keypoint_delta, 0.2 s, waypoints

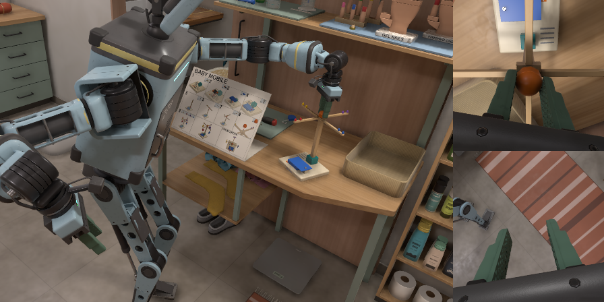R -222 614 601, 43 89 18, 40 0 -92, 42. L 434 647 1375, -1 100 0, -21 0 98, 29. Base. Camera 900, 4 53 85, 100 -8 0

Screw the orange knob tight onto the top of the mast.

R500500500500500500500500500 L500501501524500468478499531 B500500500
